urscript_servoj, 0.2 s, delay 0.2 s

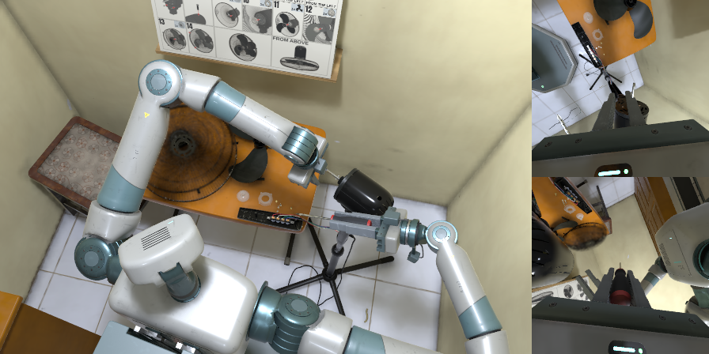R joints 53 94 -52 127 -18 59 129, 369 -260 1076, -4 96 -29, -87 11 48, 30. L joints 121 0 -98 103 -77 69 3, 490 -171 1044, 23 -16 -96, 96 -14 26, 24. Torso joints 627. Base. Camera -102 -276 2259, 40 18 -90, 35 -94 -3
servoj([0.9177, 1.6320, -0.9088, 2.2247, -0.3061, 1.0343, 2.2578]) # right
rq_move(196) # right
servoj([2.1084, -0.0031, -1.7146, 1.7984, -1.3408, 1.2053, 0.0512]) # left
rq_move(207) # left
set_torso([0.627])
set_base([0.000, 0.000, 0.0000])

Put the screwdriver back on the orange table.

servoj([0.9560, 1.4712, -0.8535, 2.3574, -0.4800, 0.9219, 2.3583]) # right
rq_move(255) # right
servoj([1.9452, 0.0983, -1.6107, 1.6408, -0.9750, 1.3383, -0.0877]) # left
set_base([0.000, 0.000, 0.0001])
